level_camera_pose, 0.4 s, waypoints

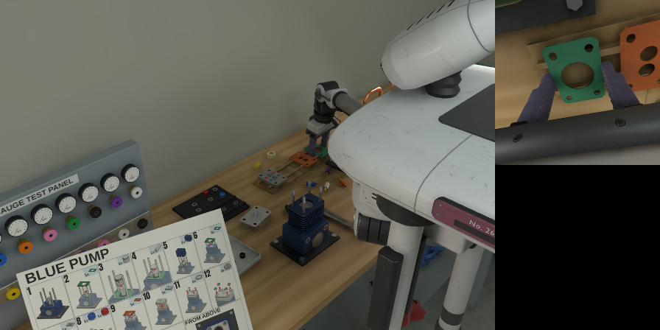R 215 903 1496, -9 99 10, -70 1 -72, 58. Base. Camera 1751, -2 54 84, 100 3 0
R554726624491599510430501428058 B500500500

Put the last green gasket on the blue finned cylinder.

R554722624491599509431500428053
